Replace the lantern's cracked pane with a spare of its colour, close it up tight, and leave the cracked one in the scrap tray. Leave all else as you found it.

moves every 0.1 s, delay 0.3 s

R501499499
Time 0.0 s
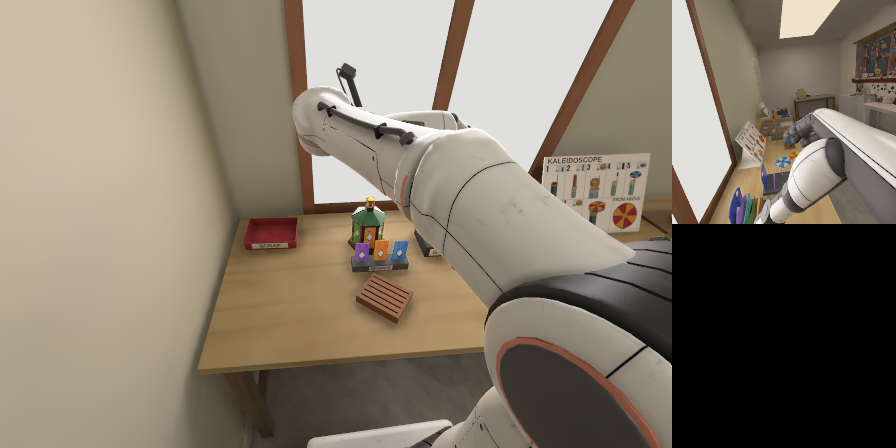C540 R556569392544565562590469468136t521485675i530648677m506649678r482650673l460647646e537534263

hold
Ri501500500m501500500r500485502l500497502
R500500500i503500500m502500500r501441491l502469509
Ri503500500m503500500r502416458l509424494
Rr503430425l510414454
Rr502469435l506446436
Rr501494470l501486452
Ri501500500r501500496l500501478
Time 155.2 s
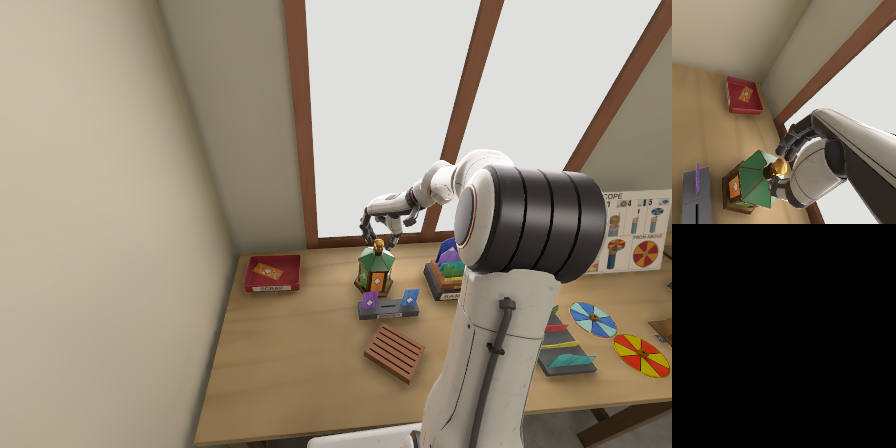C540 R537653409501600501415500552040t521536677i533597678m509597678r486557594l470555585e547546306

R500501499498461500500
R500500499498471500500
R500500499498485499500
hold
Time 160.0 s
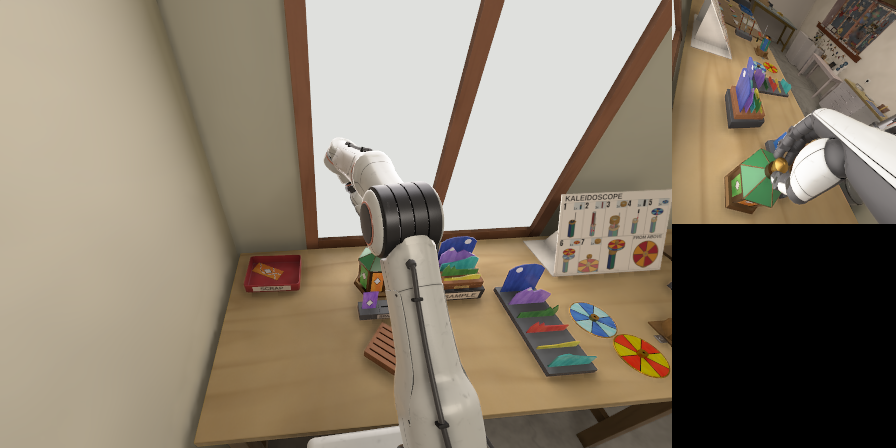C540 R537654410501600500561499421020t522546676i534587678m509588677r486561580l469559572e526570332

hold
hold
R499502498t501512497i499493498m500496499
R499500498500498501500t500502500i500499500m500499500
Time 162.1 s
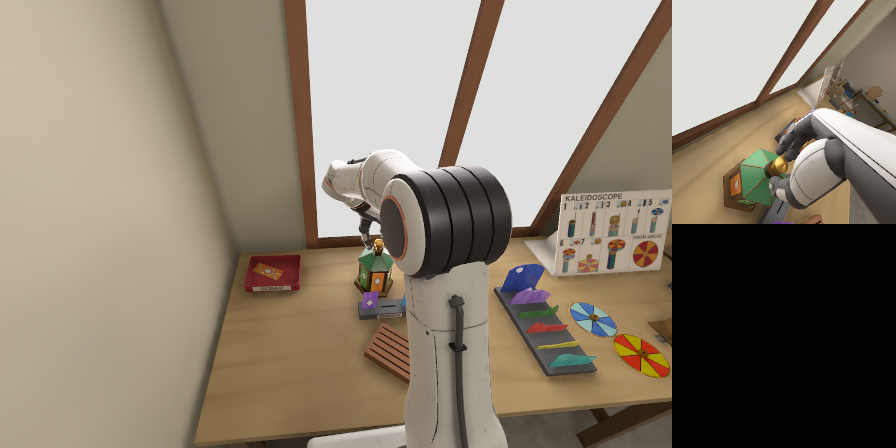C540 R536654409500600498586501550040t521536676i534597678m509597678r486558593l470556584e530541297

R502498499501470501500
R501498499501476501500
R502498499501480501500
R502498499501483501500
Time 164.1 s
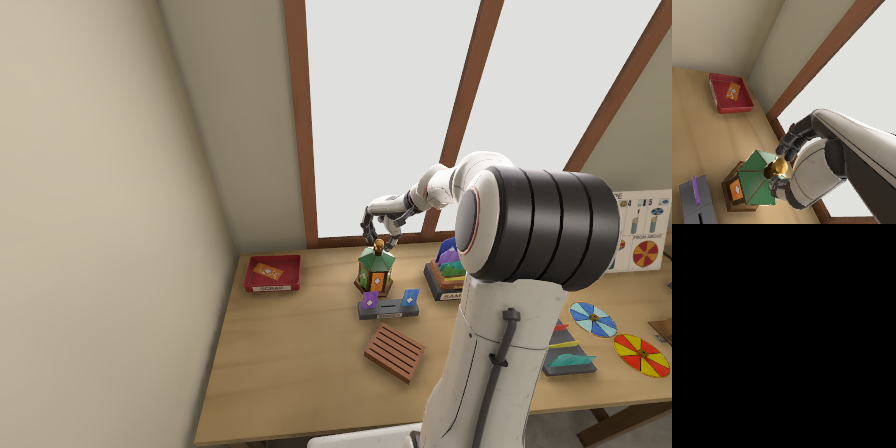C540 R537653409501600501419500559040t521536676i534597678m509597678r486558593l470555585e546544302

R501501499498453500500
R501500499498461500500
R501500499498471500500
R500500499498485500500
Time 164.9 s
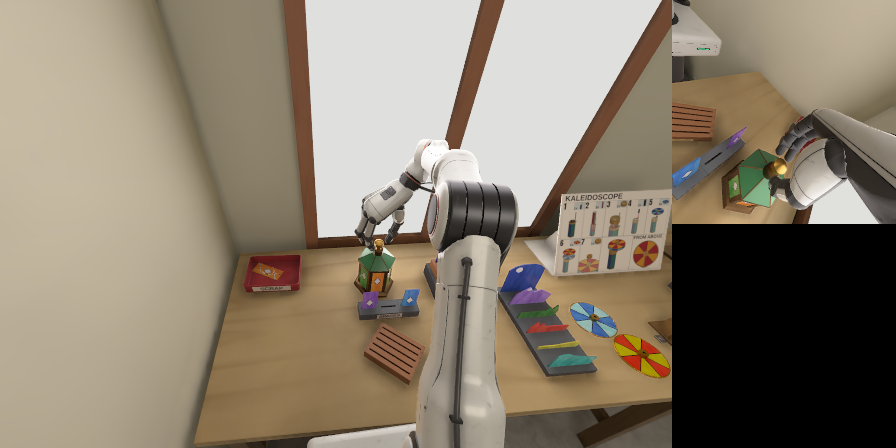C540 R537653409500600501406500466040t521536676i534597678m509597678r486558593l470555585e549563327

R501499499500501499500t500507501i500491500m500490500
R501499499500502500500t500511500i500488500m500488500
R500499498500504500500t500511500i500493500m500494500
R501501499500513500500t500505500i500499500m500500499
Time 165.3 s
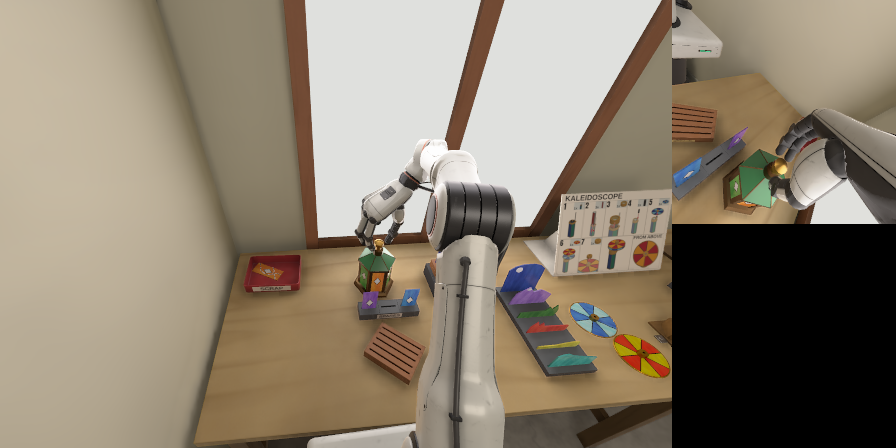C540 R537653409500600500406500466037t521537677i534596678m509595678r486558593l470555585e549563327

R501502499500524500500t501507498i499496499m500495498l500500499
R501504498500536500500t502519493i498489496m499487495r500500497l500501497
R500504498500544500500t503529489i497483494m499482493r500500496l501501496
R501503497501547500500i497485495m499485494r500500496l501501496
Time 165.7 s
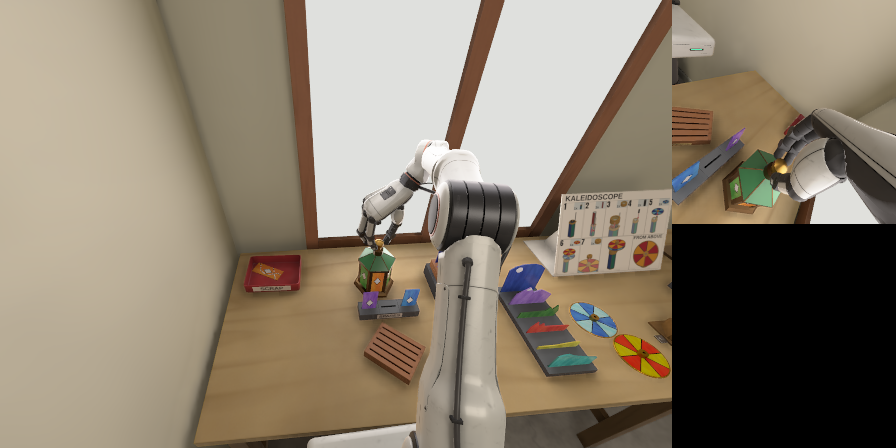C540 R537653409500600499402500480023t521545677i534589679m509589678r486558593l470555585e549559323

R501503497501548499500t503531489i497485495m500485494r500500496l501501496
R501503497501547499500t503532488i497484495m500485493r500500496l501501497
R500503497502543499500r500501496l501501497
R500503497502536499500t503531489r500501496l500501497
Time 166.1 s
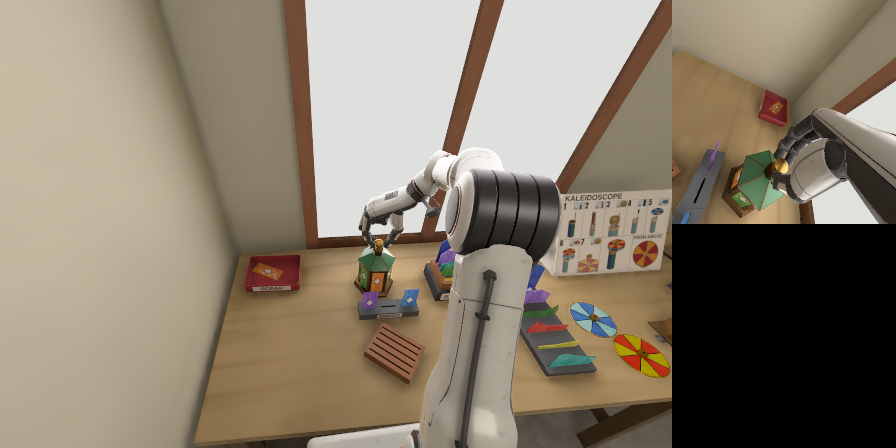C540 R537654409500600498414501552020t522546676i533587678m509586678r486557588l470557580e547546307

R500503497501531499500m499485494r500501496l500501497
R500504497500526499500t503530489i498485495r499501496l500501497
R500504497500522499500
R500504497500519499500t503528490m499485494r499501497l500501498
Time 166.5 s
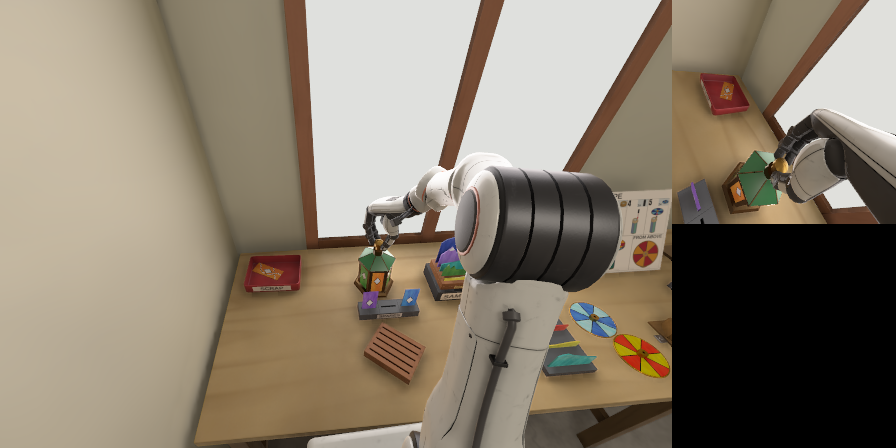C540 R537654409499600499451500587020t522546676i534587678m509587678r486558584l470558576e542540293

R500504497499517499500m499486494r500502498
R500504497499516499500t502527490i497486495
R500504497499515499500r500502499
R500504497499514499500
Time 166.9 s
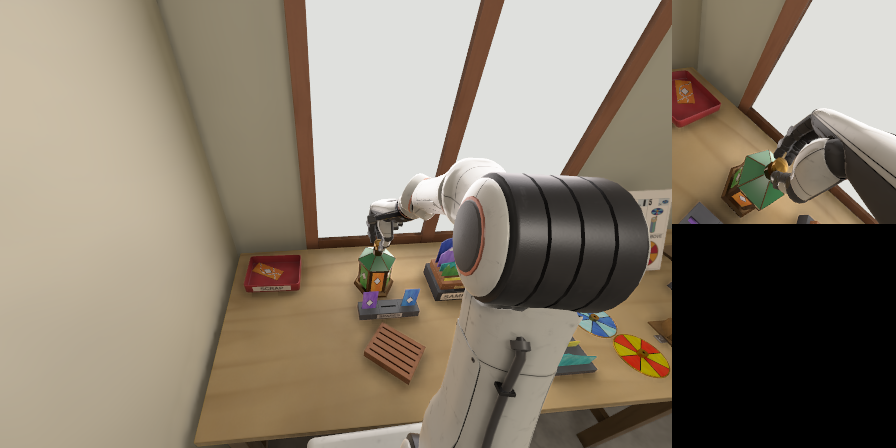C540 R537654409499600500485500599019t522546676i535587678m509587678r486560580l469559573e540538288

R500504498499514499500
R500504498499514499500t502529490i497484495m500485494
R500504497499515499500
R500504497499516499500t502530489
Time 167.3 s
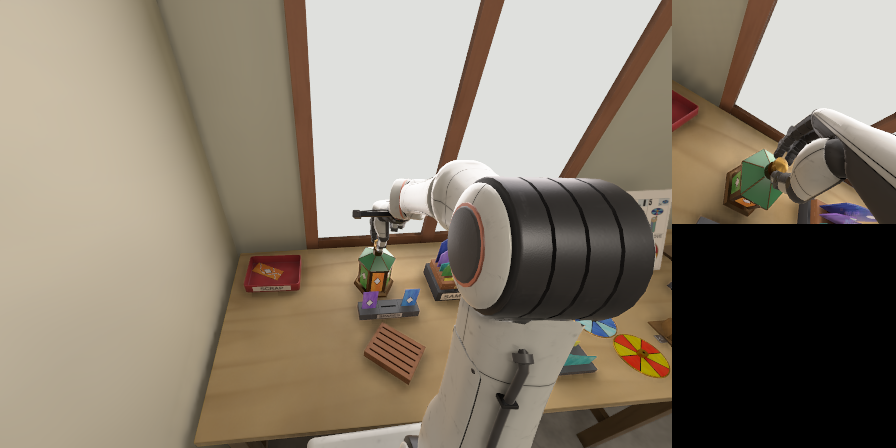C540 R537654409499600500505500600020t522546676i534587678m509586678r486561579l469560573e538537287

R500504497499519499500
R500504498499522499500
R500504498499526499500t502529490i497485495
R500504498499533499500
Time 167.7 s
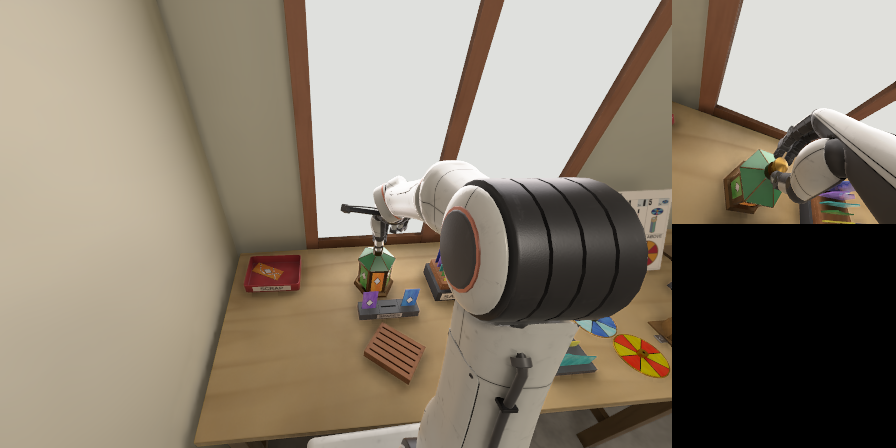C540 R537654409499600500528500596020t522546676i534587678m509587678r486561579l469560573e536537287

R499504498498541499500
R499505498498545499500
R499505499498548499500
R499505499498548500500
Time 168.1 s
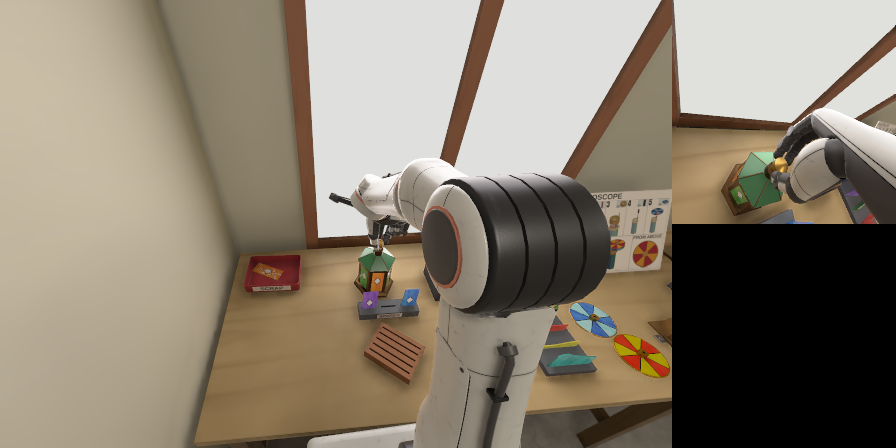C540 R537654410500600501566500575020t522546676i534587678m509587678r486561579l469560573e532540293

R499505499498547500500t503528490i497486495m499486494
R499505499498549500500
R499505499498547500500
R499505498498538500500
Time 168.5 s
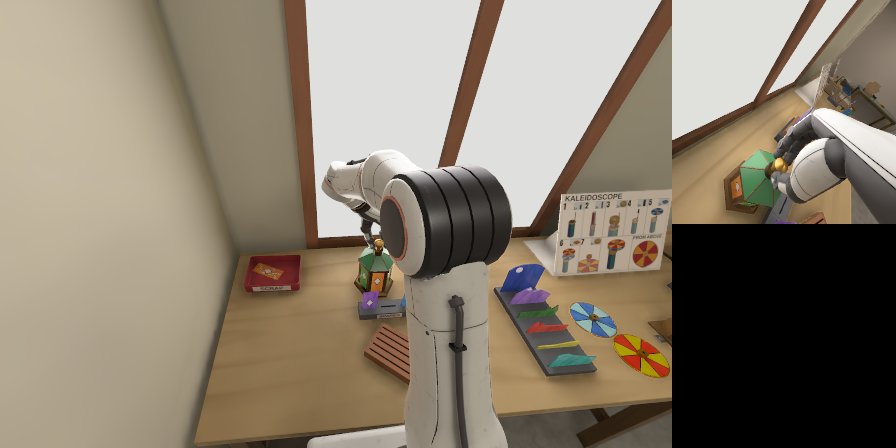C540 R537654410500600501599500514020t521546676i534587678m509587678r486561579l469560573e526549310

R499505498499528501500t507529490m499484494
R499504497499514501500
R499504497499506501500t510530490i497486496m498482493
hold
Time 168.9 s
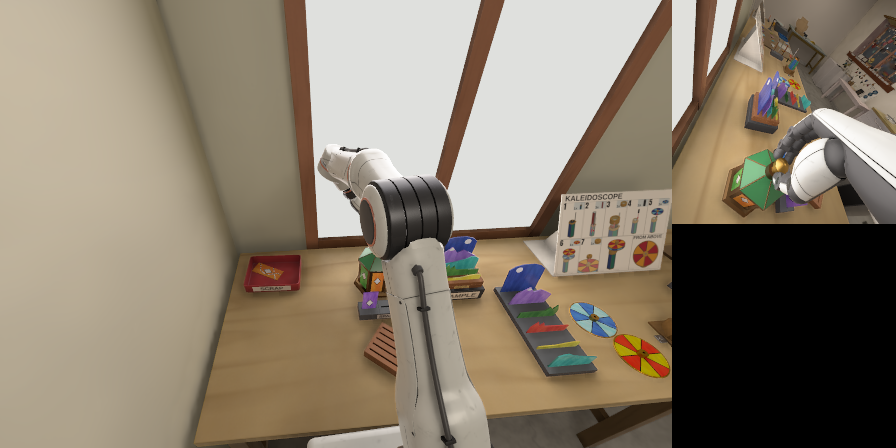C540 R537654410501600501587499451019t516546676i534585677m510588678r486561579l469560573e524561324

Rt511529490
hold
Rt512528490i497488495m500484493
Rt507517495i498493497m500490496
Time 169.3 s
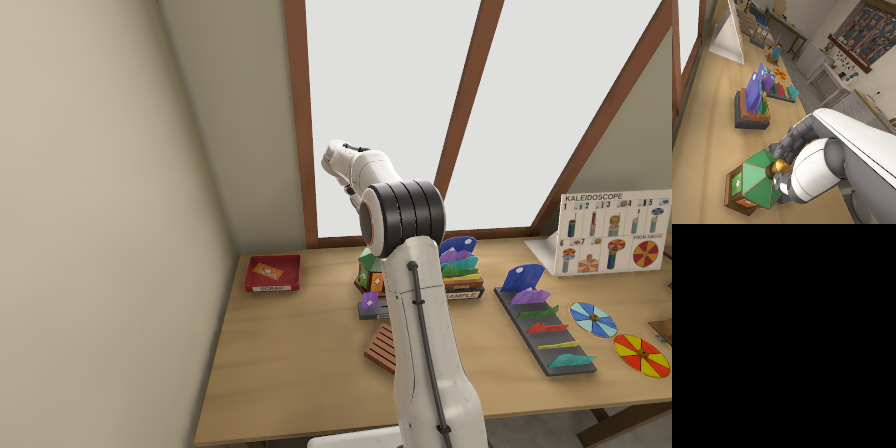C540 R537654410501600500585499447020t517546676i534585677m509588678r486561579l469560573e524562325

R498505497t501503500i500499500m500498500
Rt500499500i500501500m499500500
Rt500499500i500501500m499501500
R499502497499500501500t500498500i500502500m500502500
R499494497499497501500t500498500i499502500m500502500
R499487497500494500500t502492500i499508500m500507500r500498503l501498503
R500483498500492500500t503488500i500515500m500511499r500499505l500498503
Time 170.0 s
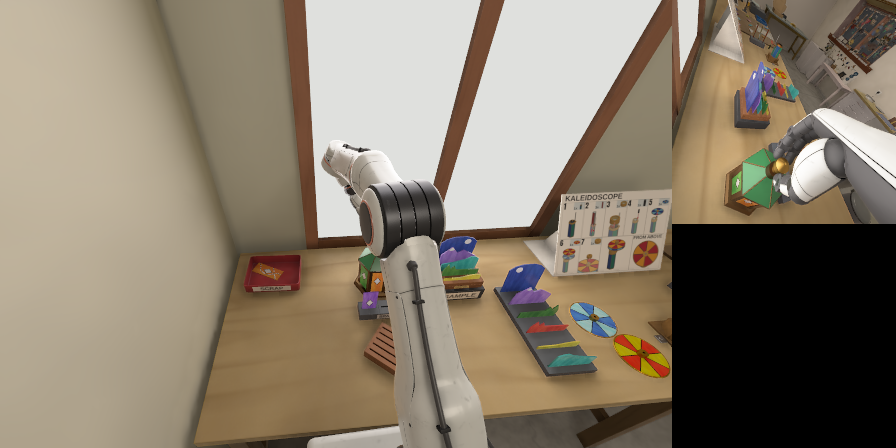C540 R537654410501600500585499447024t516544676i535588677m508590678r486561579l469560573e524562325

R501482498500490500500t504484501i499521500m500515500r500495507l501497508
R503485497500487500500i499512500r500498508l500499505
R505489495500483500500t502494500i499504500r500500506
R507491494500478500500r500501505l500500502
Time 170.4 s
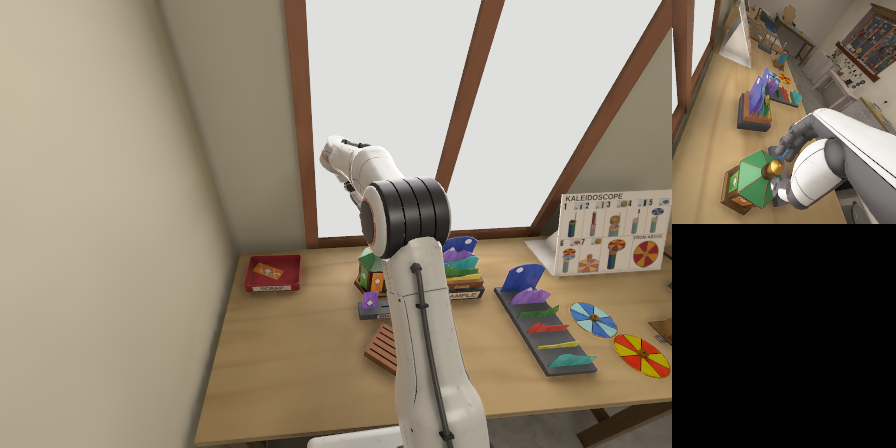C540 R537648409500600499590499457049t519532676i534603678m508602678r486559584l469557577e525558321

R509492493501476500500r500500503l501500502
R512492493502477499500r500500503l501500502
R519491493504478498500r500500502l501500502
R528491493508479497500
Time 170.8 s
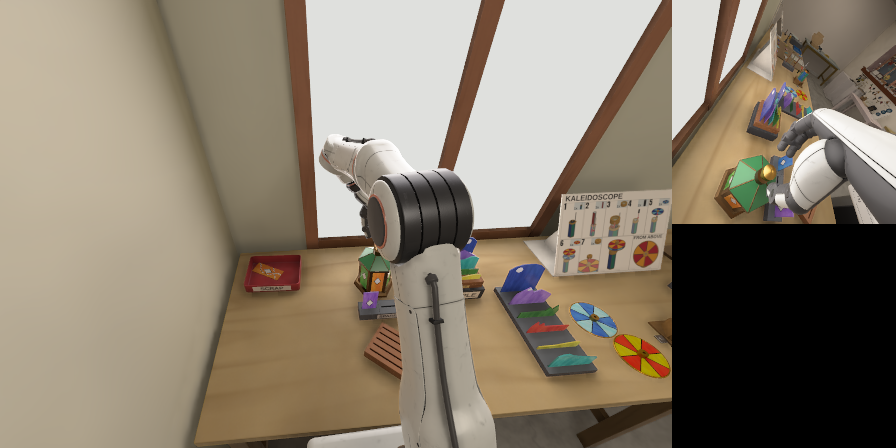C540 R539644408500600499599500487060t521526676i533608678m508607678r486558592l469556581e526549310

R536490493511480497500l500499502
R540489493513479497500
R539489493513479497500
R537490493512481496500
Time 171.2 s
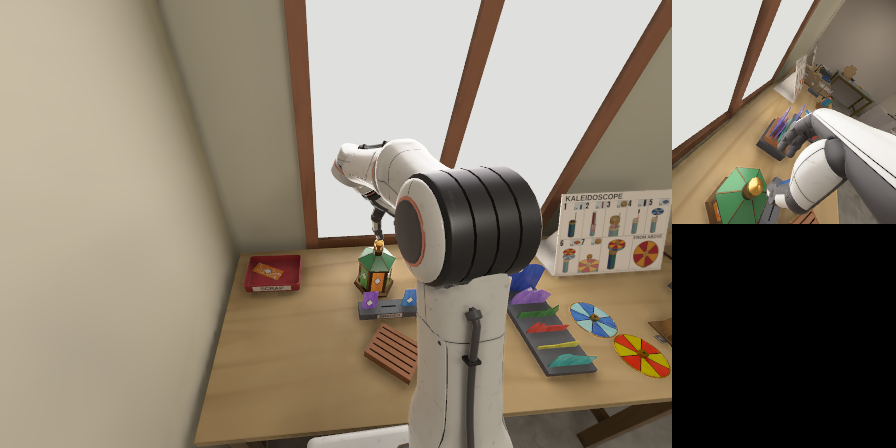C540 R552640406502599511597495523060t521526676i533608678m508607678r486558594l469556584e532540293

R531492495511484497500
R523494496508488497500
R514496497505493498500l501500500
R507497498
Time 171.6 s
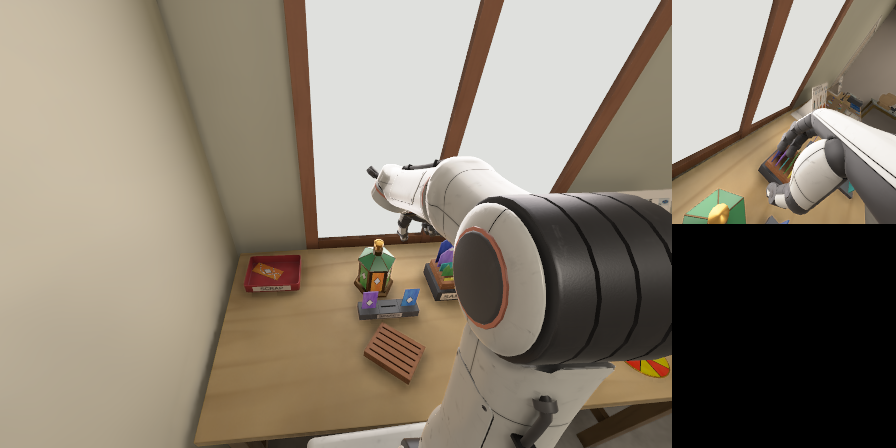C540 R566637404500596527586486548060t521526676i533608678m508607678r486557594l469555584e537535275

hold
hold
R500500500
hold
